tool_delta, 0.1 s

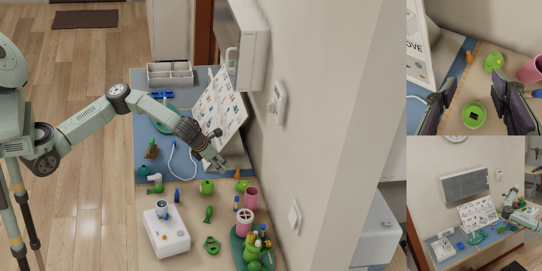R 102 1203 1373, 50 82 30, 50 1 -86, 52. Base. Camera 1333, 2 62 79, 100 -4 0

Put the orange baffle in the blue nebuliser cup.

R532494540511499483500 B500500500
